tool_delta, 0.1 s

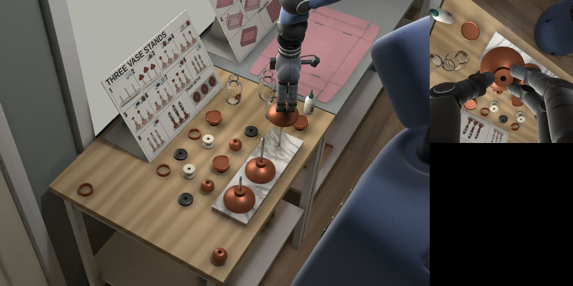R 208 1185 1236, 2 100 -2, -1 -2 -100, 21, tips 0 -22 176, 15 23 178, -15 21 178. Base. Camera 1399, 0 74 67, 100 -1 0

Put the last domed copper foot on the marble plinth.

R500500507500500500485t500511496i500491498m500491497 B500500500
